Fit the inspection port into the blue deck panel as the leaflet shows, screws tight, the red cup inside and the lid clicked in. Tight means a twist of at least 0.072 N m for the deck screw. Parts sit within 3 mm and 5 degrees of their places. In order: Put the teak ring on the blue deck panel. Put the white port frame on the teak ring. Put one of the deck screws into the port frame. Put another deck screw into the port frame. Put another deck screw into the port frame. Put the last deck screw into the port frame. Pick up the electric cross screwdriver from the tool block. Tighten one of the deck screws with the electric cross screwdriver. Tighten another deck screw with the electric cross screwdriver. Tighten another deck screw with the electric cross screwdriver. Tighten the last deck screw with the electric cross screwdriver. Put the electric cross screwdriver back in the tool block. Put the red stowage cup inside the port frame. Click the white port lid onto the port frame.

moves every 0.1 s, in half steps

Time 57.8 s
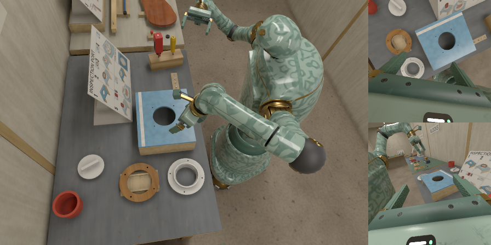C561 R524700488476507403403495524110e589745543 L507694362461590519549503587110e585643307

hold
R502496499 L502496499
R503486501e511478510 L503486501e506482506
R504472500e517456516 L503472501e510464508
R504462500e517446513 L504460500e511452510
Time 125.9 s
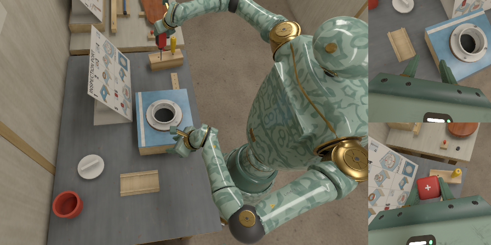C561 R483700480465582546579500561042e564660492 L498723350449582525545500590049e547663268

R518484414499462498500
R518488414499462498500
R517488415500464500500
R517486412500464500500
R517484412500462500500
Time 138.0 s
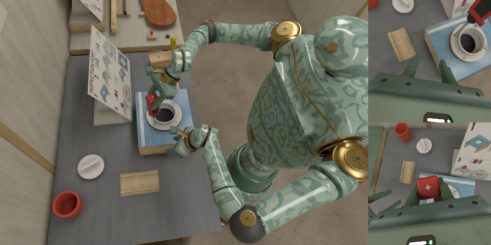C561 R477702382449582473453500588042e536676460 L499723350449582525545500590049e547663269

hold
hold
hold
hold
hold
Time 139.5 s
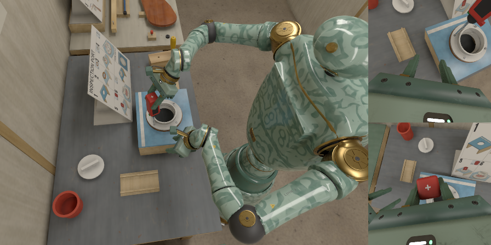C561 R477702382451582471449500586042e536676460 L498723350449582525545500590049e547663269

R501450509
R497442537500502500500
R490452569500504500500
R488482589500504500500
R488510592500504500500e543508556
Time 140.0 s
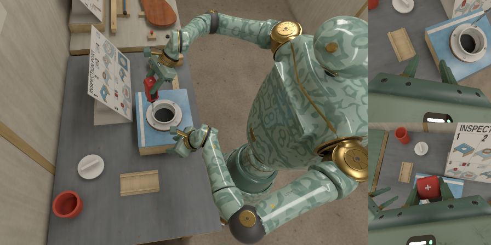C561 R475692396450582472451500587042e539670469 L498723350449582525545500590049e547663269

R492524575
R494524552501502502500
R498514527
R500502507500502500500
hold
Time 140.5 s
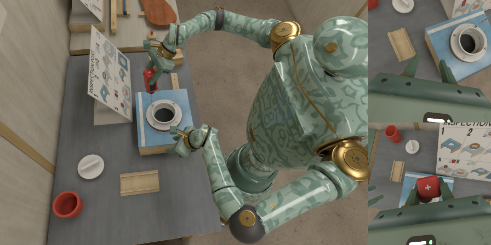C561 R473697408449582473453500588042e546672476 L498723350449582525545500590049e547663268

R502498499
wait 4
R503498501
hold
hold
hold
R502506499
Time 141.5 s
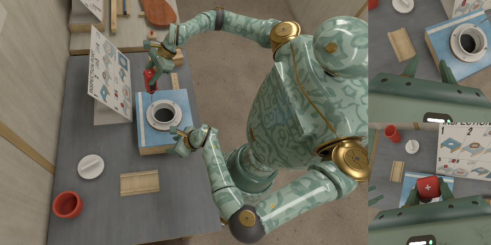C561 R473697408449582473453500588042e546672476 L498723350449582525545500590049e547663269

R502516499
R501516502
R501512502
R503512501
R503510501
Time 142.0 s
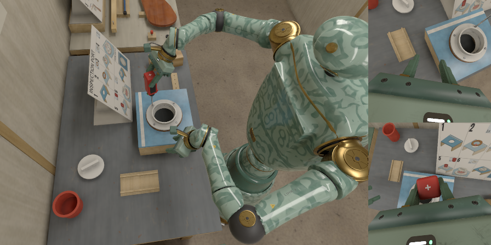C561 R474701408449582473453500588042e547674476 L499722350449582525545500590049e547663269

R502510499
R500512500
hold
hold
hold
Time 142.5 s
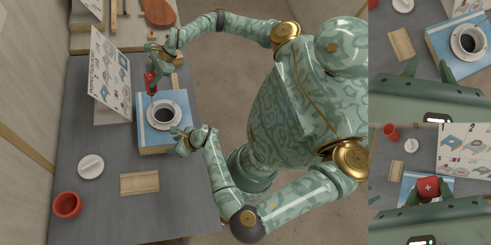C561 R474701408449582473453500588042e547674476 L499723350449582525545500590049e547663269

R499514498
hold
hold
R500514500
R500514500
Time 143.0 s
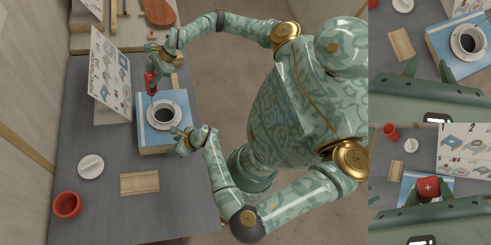C561 R474701408449582473453500588042e547674476 L499723350448582525545500590049e547663269

hold
hold
R500516500
hold
hold
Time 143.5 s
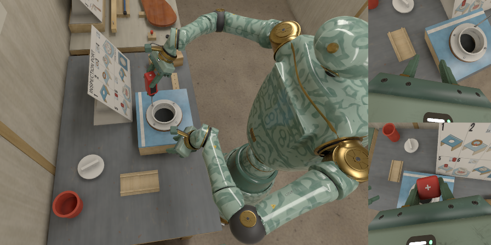C561 R474701408449581473453500588042e548674476 L499722350448582525545500590049e547663269

hold
hold
R499514498
hold
hold
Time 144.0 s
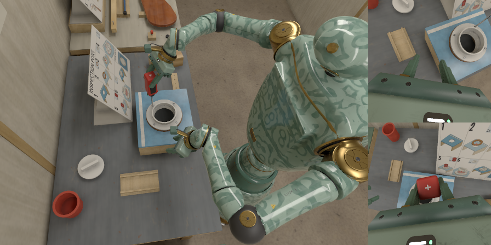C561 R474702408449582473453500588042e548674476 L499722350448582525545500590049e547663269

hold
hold
hold
hold
hold
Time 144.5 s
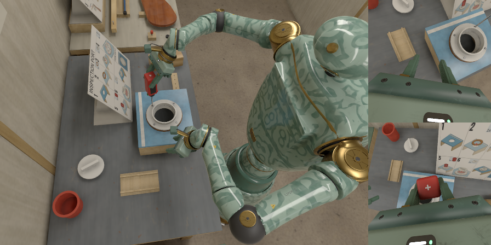C561 R474702408449582473453500588042e548674476 L499722350449582525545500590049e547663269

hold
hold
hold
hold
hold
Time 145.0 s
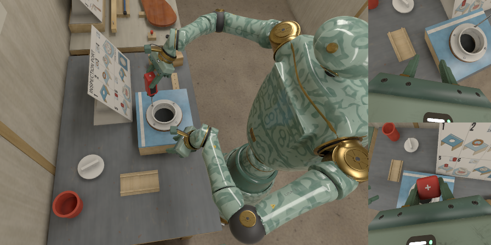C561 R474702408449582473452499588042e548674476 L499722350449582525545500590049e547663269

hold
hold
hold
hold
hold
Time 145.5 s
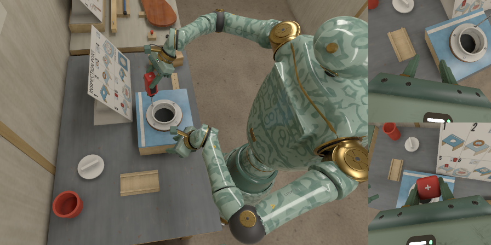C561 R474702408450582472451499587042e547674476 L499723350449582525545500590049e547663268

hold
hold
R501506502499502498500 L500500500500510500500
R500504500499500498500 L501500502502520499500
R500500500499498498500 L502500503502526499500
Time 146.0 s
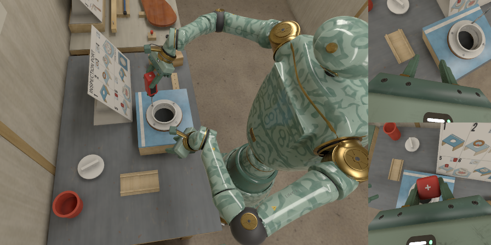C561 R474702408450582472450500587042e548674476 L499723350451582531553500585049e548663267

R502498499499496498500 L503500505500530500500
L504500502500526500500
R503494501 L504498502502520499500
R504474500500500500500
R512450500 L502498499500504500500
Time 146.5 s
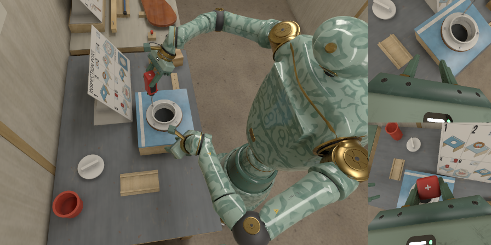C561 R474699408451582471449500586042e548673476 L499723351458582539568500574049e549661264

R541444506 L502498499
R572454510500502500500
R588482514500504500500
R591510515500504500500
R577526512500504500500
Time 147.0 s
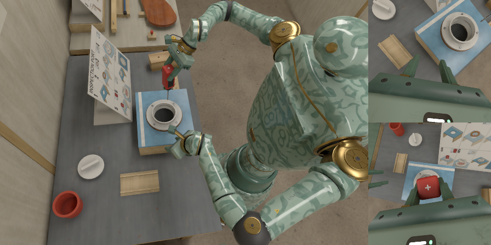C561 R494693411449581472452500588042e556667486 L499722351458582539568500573049e549661264

R555526506
R530516503501502497500
hold
hold
hold
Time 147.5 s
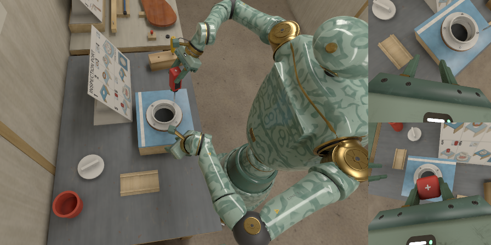C561 R499697412450582473453500588042e560666489 L499722351458582539568500573049e549661264

hold
hold
L503500501
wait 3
R501508502
R498518504
R499518503
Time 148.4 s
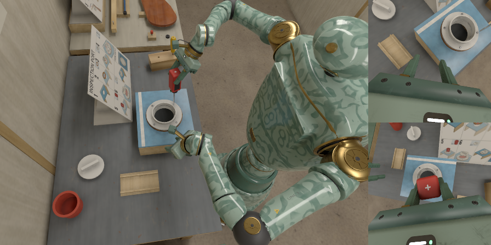C561 R499699412450582473453500588042e561667489 L499723351458582539568500573049e549661264

R501514502
R503512501
R501512502
hold
R498514501
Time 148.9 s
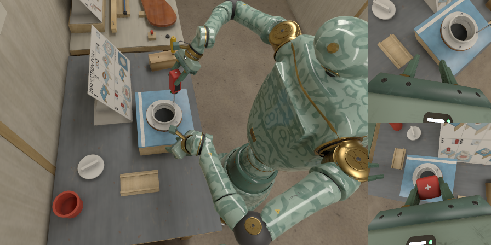C561 R499701412449582473453500588042e562667489 L500722351458582539568500573049e549661264

hold
hold
R498516501
hold
hold
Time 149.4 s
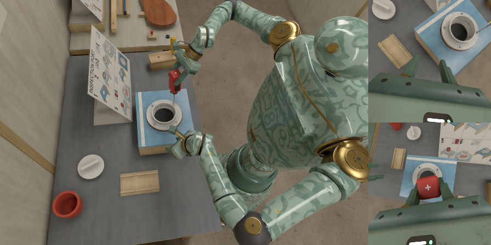C561 R499701412449582472453500588042e562668489 L500722351458582539568500573049e549661264

R498516501
hold
hold
R498516501
hold
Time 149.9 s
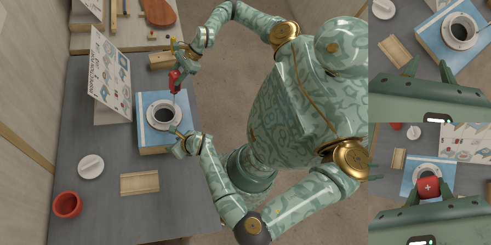C561 R499701412449582472453500588042e562668489 L500722351458582539568500573049e549661264

R498518501
hold
hold
hold
hold
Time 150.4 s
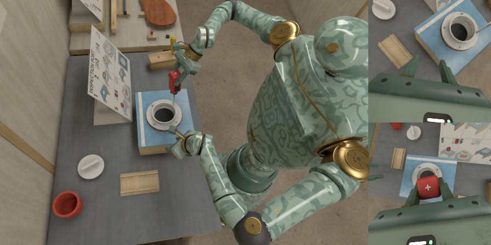C561 R499701412449582472453500588042e562668489 L500722351458582539568500573049e549661264

hold
hold
hold
hold
hold
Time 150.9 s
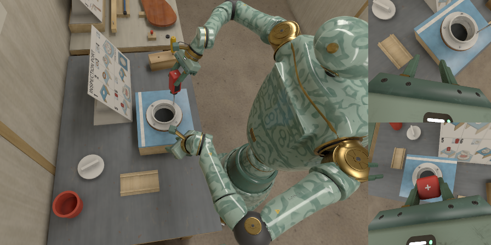C561 R499702412449582472453500588042e562668489 L499722351458582539568500573049e549661264

hold
hold
hold
R501512502502500499500
hold
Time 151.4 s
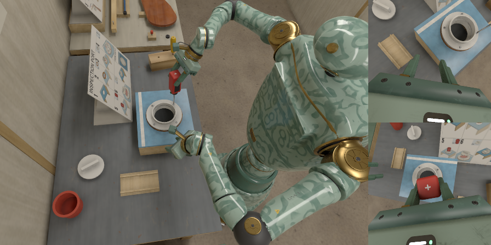C561 R499702412449581472452500588042e562668489 L499722351458582539568500573049e549661264

hold
hold
hold
hold
hold
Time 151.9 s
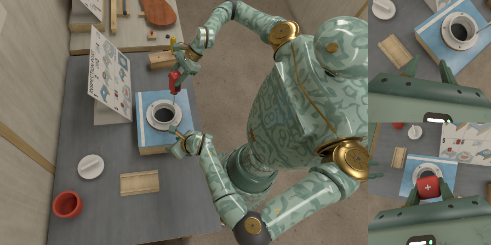C561 R499702412449581471450500587042e562668490 L499722351458582539568500573049e549661264

hold
hold
R499508503501502497500
R499506503501500497500
R499502503501498497500
R501498502502496499500
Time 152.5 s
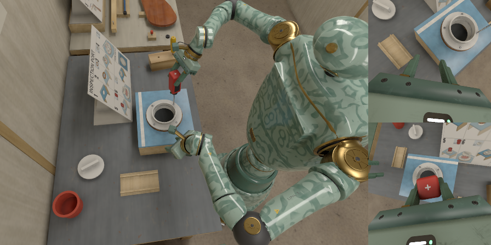C561 R499702412450582470449501586042e563668490 L499723351458582539568500573049e549661264

hold
R501494502
R501474506502502499500
R498454513502506499500
R494468532500518500500
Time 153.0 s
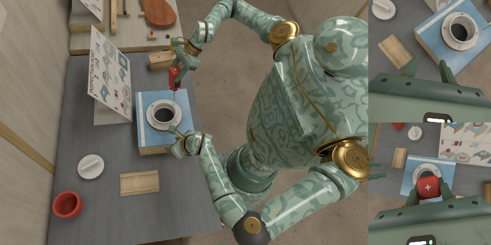C561 R498696414450582472452500588042e562665490 L499722351458582539568500573049e549661264

R485492553501530502500
R483504561500536500500
R484506566500538500500
R485506565501536502500
R484506563500536500500
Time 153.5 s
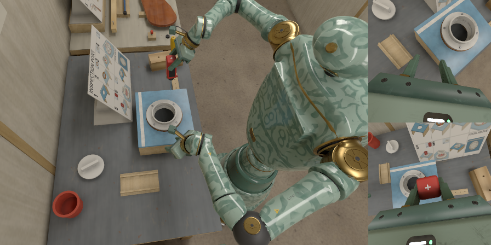C561 R494698432443582491484500599042e568662494 L499723351458582539568500573049e549661264

R485506565500536500500
R485508565500536500500
R485508565500538500500
R487506564500536500500
R487506564501536502500
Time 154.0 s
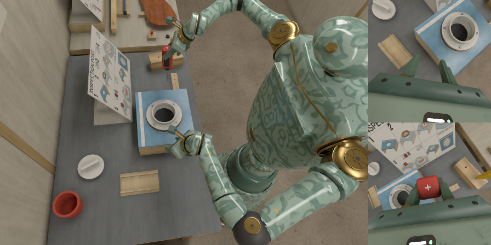C561 R489701450444582511519501598042e571660495 L499723351458582539568500573049e549661264

R487506564501536502500
R487506564500536500500
R488506566502538499500
R487506564502536499500
R489506563500536500500
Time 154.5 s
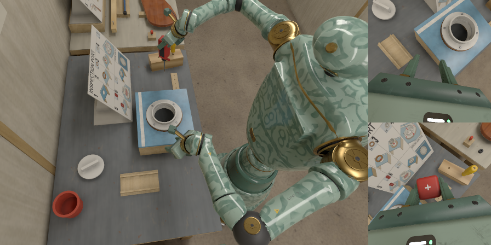C561 R485703468452582530552500585042e570660495 L499723351458582539568500573049e549661264

R489506563500536500500
R488504561501536502500
R488504561501536502500
R489506563500536500500
R491506562500536500500
